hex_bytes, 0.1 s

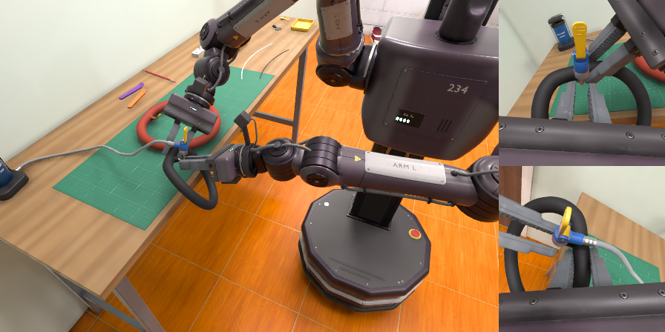R -184 451 494, -42 56 -71, -87 -48 14, 20. L -145 454 465, -95 24 22, 30 40 86, 16. Camera 564, -2 71 71, 100 3 0

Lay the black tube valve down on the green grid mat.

800800800800800800FF88028027D2800800800DB8
